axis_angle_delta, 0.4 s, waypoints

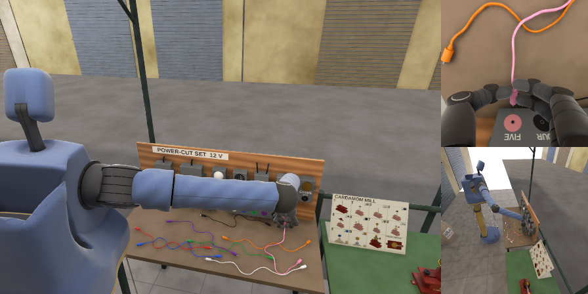R 646 -873 45, 13 -2 -99, 19 98 0, 2, tips 0 -15 159, 15 5 160, -15 13 161. Base. Camera -593 -644 1197, 88 11 -46, 11 -99 -1

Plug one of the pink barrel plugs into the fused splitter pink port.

position: 0.8 -0.2 0.2; rotation: 0.14 0.07 0.99 0.8; gripper: 0.0; thumb: 0.0 0.7 -0.4; index: 0.0 -0.5 -0.3; middle: 0.0 -0.7 -0.4
base: 0.0 0.0 0.0
